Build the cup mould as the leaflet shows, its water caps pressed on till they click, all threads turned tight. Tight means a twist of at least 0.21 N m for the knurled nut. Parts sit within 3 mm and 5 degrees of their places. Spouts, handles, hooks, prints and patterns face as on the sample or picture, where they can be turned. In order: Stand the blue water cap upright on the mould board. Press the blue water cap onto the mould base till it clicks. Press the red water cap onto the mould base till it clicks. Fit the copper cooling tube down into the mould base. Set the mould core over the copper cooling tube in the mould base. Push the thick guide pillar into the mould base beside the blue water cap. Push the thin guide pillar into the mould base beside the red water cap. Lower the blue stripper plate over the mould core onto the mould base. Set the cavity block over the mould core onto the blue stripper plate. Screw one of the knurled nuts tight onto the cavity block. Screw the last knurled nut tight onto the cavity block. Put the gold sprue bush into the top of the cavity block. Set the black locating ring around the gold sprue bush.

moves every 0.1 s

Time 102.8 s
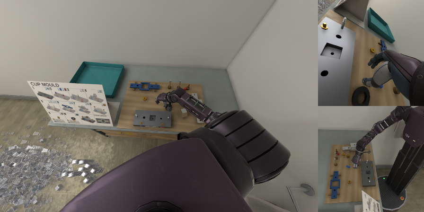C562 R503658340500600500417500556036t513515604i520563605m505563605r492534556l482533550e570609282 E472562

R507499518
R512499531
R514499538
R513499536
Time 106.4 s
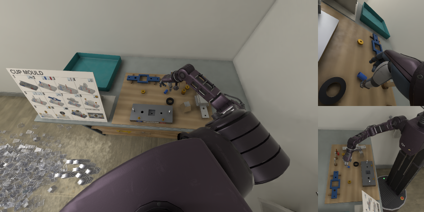C562 R510635357500600500417500556046t513503606i517579607m504544587r492534556l482533550e574598297 E472562

Rt500485498i495512497m501490473
Ri497508497m501496486
Rt500493499i498504499m500499494
Rm500499496
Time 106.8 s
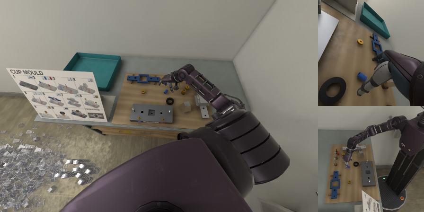C562 R510635357500600500417500556060t513490603i513589604m505536565r492534556l482533550e574598297 E472562

hold
hold
R500499500498500501500t500509502i500494502m500500499
R501497502496500503500t499514502i499488502
R502496504492500505500
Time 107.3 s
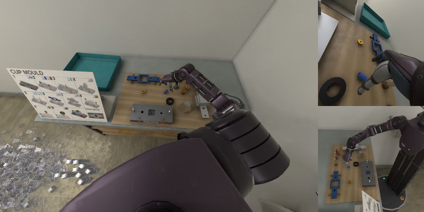C562 R511635358498600497417500556052t513495604i513584605m505536563r492534556l482533550e574598297 E472562

R503497506489500507500t500508500i500488500
R504499508486500510500i500491500
R505501509484500511500t500503499i500491500
R505503509482499512500t500502498i500490500e491493516
